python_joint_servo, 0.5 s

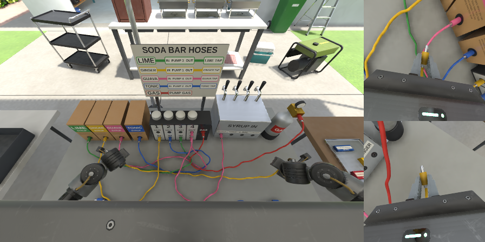R joints -17 60 -16 120 -44 -70 129, 334 -506 134, 36 -40 -84, -67 -74 6, 16. L joints -7 33 -25 117 -12 -88 96, 381 349 97, 32 31 -89, 76 -65 4, 16. Torso joints 938. Base. Head 0 54. Camera 124 1 824, 58 0 -81, 0 -100 0
right.servo_j([-0.293, 1.052, -0.278, 2.087, -0.763, -1.225, 2.244])
right.gripper.move(0.016)
left.servo_j([-0.125, 0.581, -0.429, 2.033, -0.217, -1.538, 1.669])
left.gripper.move(0.016)
torso.move(0.938)
base.move(0.000, 0.000, 0.000)
head.move(0.004, 0.948)

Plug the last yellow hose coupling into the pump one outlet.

right.servo_j([-0.264, 1.119, -0.324, 2.252, -0.834, -1.099, 2.101])
right.gripper.move(0.000)
left.servo_j([-0.053, 0.503, -0.477, 2.072, -0.319, -1.549, 1.516])
left.gripper.move(0.000)
